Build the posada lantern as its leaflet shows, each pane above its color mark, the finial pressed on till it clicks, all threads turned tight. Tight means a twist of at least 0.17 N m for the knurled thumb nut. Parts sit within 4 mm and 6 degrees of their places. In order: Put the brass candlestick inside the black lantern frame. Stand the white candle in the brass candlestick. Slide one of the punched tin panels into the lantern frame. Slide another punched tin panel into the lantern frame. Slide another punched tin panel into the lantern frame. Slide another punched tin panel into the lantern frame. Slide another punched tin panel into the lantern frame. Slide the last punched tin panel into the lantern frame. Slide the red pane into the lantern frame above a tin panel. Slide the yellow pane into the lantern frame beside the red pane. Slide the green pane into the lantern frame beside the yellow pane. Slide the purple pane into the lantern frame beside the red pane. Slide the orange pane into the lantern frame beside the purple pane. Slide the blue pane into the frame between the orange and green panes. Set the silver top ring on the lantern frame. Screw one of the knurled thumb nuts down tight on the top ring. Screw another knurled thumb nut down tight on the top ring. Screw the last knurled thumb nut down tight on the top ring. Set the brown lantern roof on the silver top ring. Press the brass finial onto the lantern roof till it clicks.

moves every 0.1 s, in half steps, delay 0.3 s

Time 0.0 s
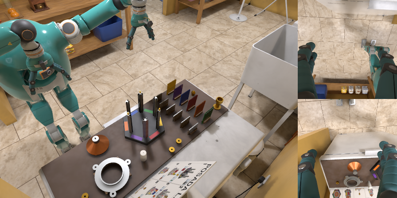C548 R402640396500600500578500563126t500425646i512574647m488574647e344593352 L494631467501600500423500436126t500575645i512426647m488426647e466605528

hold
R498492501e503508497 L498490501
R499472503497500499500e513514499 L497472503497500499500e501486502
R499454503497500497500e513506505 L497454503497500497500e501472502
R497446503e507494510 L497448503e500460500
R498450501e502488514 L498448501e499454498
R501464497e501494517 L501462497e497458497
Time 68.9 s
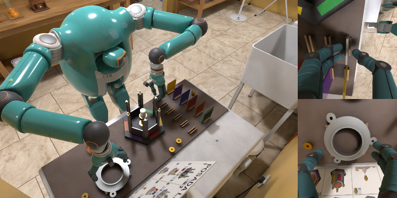C548 R468676321500600501577499564104t500439645i512560647m488560647e397612343 L517682421504600494437508577018t500518645i512483647m488483647e567618477

Lt500495500i500505500m500505500
Li500505500m500505500
Lt500495500i500505500m500506500
Lt500498500i500505500m500505500
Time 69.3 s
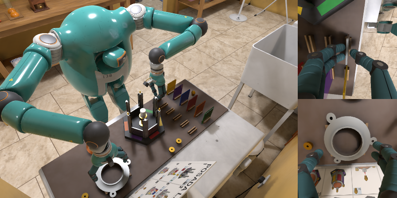C548 R468676321500600501577499564104t500439645i512560647m488560647e397613343 L517682421504600494437508577005t500512645i512489647m488489647e567618477

Lt500494498i500505498m500505498
Lt500483490i500513493m500513493
Lt500473482i500520488m500521487
Lt500471481i500522488m500522487
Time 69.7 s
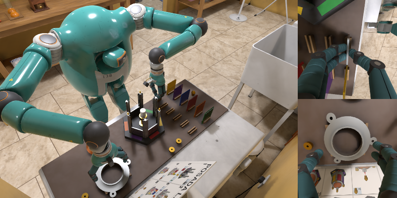C548 R468676321500600501577499564104t500439645i512560647m488560647e397612343 L517682421504600494437508577001t500510646i512492647m488493648e567618477

L500488500i500522488m500523487
L500470500
L497444493500510500500
L491422480502528499500
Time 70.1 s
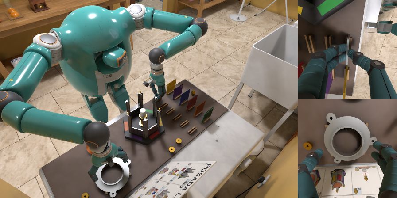C548 R468676321500600501577499564104t500439645i512560647m488560647e397613343 L517681421504600494437508577000t500508644i512493646m488493646e567618477

L484408465502546499500
L478406457503560501500
L476408452501568502500e477448458
L473408446500570500500e472454453
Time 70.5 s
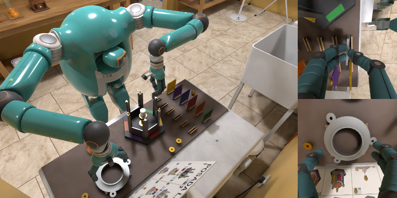C548 R468676321500600501577499564104t500439645i512560647m488560647e397612343 L515666417504600493453508588000t500508644i512493646m488493646e565609473

L472414443499572498500e470466448
L471424441500572500500e466472445
L474446448498558501500
L478472457497540499500
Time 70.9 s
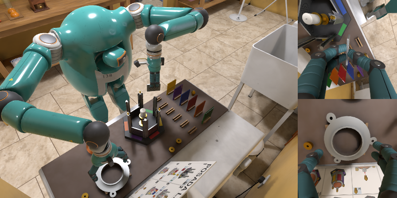C548 R468676321500600501577499564104t500439645i512560647m488560647e397612343 L509646406500600493503507600000t500508644i512493646m488493646e560600463

L488494473497522499500
L494500487
L498500496500502500500
L500500500500500500500
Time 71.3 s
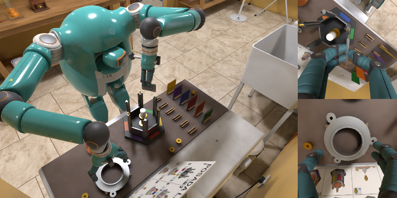C548 R468676321500600501577499564104t500439645i512560647m488560647e397613343 L505639396498600492534508594000t500508644i512493646m488493646e554598455

hold
hold
L501514502498500501500
L499528503497500503500
